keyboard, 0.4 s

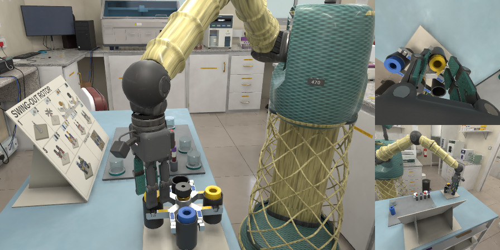R -73 349 503, 1 100 0, -54 0 84, 43. Camera 475, 0 37 93, 100 -1 0

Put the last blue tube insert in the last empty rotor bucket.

> a3 r31 w12
